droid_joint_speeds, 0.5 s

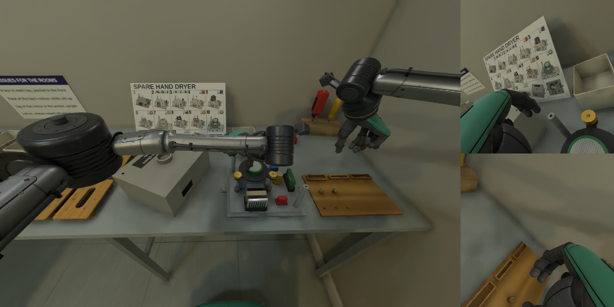R joints 127 61 -116 109 72 -106 121, 483 -360 196, 0 0 -100, 15 -99 0, 34, tips 15 22 124, 23 71 125, 7 72 126, -10 40 66, -21 39 60. L joints 94 7 -92 99 38 -111 116, 506 -45 153, 28 8 -96, -82 -50 -28, 78, tips 15 -1 124, 24 -92 125, 6 -95 125, -10 -40 66, -22 -39 60. Torso joints 242. Base. Camera 144 -4 481, 75 -3 -66, -3 -100 0

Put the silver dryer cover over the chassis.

[-0.01, 0.00, -0.01, 0.00, 0.00, 0.01, 0.00, 0.64, 0.000, 0.000, 0.000, 0.000, 0.000, 0.000, 0.000, 0.000, 0.000, 0.000, 0.000, 0.000, 0.000, 0.000, 0.000, 0.13, 0.84, 0.02, 0.37, 0.33, 0.30, -0.25, 0.26, 0.000, -0.004, 0.000, 0.000, 0.004, 0.000, 0.000, 0.001, 0.000, 0.000, 0.000, 0.000, 0.000, 0.000, 0.000, 0.003, 0.000, 0.000, 0.000]
